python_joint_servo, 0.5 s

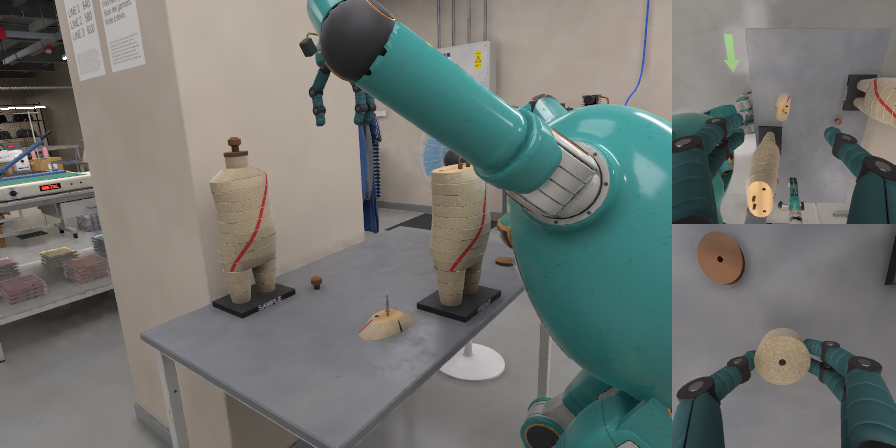R joints 114 105 -103 132 90 -67 -27, 370 -350 801, 0 -1 -100, 22 97 -1, 46, tips 0 -35 145, 12 28 146, -12 27 146. L joints 154 73 -81 92 -53 115 45, 428 203 1185, 0 0 -100, 97 -25 0, 89, tips 0 54 146, 12 -52 147, -12 -53 147. Torso joints 377. Base. Camera 12 935 1195, 50 -83 -24, -86 -50 -7
right.servo_j([1.989, 1.836, -1.798, 2.305, 1.565, -1.173, -0.476])
right.gripper.move(0.046)
right.move_thumb(0.000, -0.035, 0.145)
right.move_index(0.012, 0.028, 0.146)
right.move_middle(-0.012, 0.027, 0.146)
left.servo_j([2.688, 1.282, -1.414, 1.597, -0.927, 2.009, 0.786])
left.gripper.move(0.089)
left.move_thumb(0.000, 0.054, 0.146)
left.move_index(0.012, -0.052, 0.147)
left.move_middle(-0.012, -0.053, 0.147)
torso.move(0.377)
base.move(0.000, 0.000, 0.000)

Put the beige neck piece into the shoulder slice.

right.servo_j([2.094, 1.368, -1.737, 2.177, 1.631, -1.208, -0.134])
right.gripper.move(0.031)
right.move_thumb(0.000, -0.019, 0.141)
right.move_index(0.012, 0.016, 0.143)
right.move_middle(-0.012, 0.015, 0.143)
left.servo_j([2.685, 1.284, -1.415, 1.601, -0.927, 2.006, 0.786])
left.gripper.move(0.090)
left.move_thumb(0.000, 0.055, 0.146)
left.move_index(0.012, -0.053, 0.147)
torso.move(0.378)
